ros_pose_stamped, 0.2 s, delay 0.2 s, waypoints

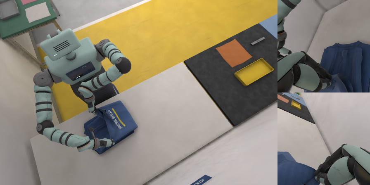R 612 -44 1038, -6 27 -96, 67 72 17, 0, tips 11 29 103, 17 32 101, 3 38 105. L 363 -52 1037, 1 13 -99, -88 48 6, 0, tips 10 -34 104, 17 -43 106, 3 -46 104. Base. Camera 766 97 2051, -32 17 -93, 52 85 -3
right_pose: {position: {x: 0.6123, y: -0.0444, z: 1.0378}, orientation: {x: -0.353, y: -0.925, z: -0.119, w: 0.077}}
right_gripper: {position: 0.0000}
right_thumb: {thumb_x: 0.0112, thumb_y: 0.0291, thumb_z: 0.1034}
right_index: {index_x: 0.0168, index_y: 0.0323, index_z: 0.1015}
right_middle: {middle_x: 0.0033, middle_y: 0.0385, middle_z: 0.1054}
left_pose: {position: {x: 0.3630, y: -0.0519, z: 1.0375}, orientation: {x: -0.509, y: 0.858, z: 0.056, w: 0.038}}
left_gripper: {position: 0.0000}
left_thumb: {thumb_x: 0.0104, thumb_y: -0.0341, thumb_z: 0.1042}
left_index: {index_x: 0.0173, index_y: -0.0426, index_z: 0.1056}
left_middle: {middle_x: 0.0031, middle_y: -0.0461, middle_z: 0.1038}
base: {forward: 0.0000, left: 0.0000, turn_left: 0.000}

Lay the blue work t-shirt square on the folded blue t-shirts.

right_pose: {position: {x: 0.6163, y: -0.0622, z: 1.0203}, orientation: {x: -0.348, y: -0.916, z: -0.172, w: 0.102}}
right_thumb: {thumb_x: 0.0165, thumb_y: 0.0560, thumb_z: 0.0912}
right_index: {index_x: 0.0154, index_y: 0.0210, index_z: 0.0940}
right_middle: {middle_x: 0.0047, middle_y: 0.0278, middle_z: 0.0988}
left_pose: {position: {x: 0.3645, y: -0.0711, z: 1.0203}, orientation: {x: -0.507, y: 0.855, z: 0.091, w: 0.058}}
left_thumb: {thumb_x: 0.0145, thumb_y: -0.0516, thumb_z: 0.0972}
left_index: {index_x: 0.0164, index_y: -0.0287, index_z: 0.0991}
left_middle: {middle_x: 0.0033, middle_y: -0.0438, middle_z: 0.1029}
base: {forward: -0.0001, left: -0.0002, turn_left: 0.000}
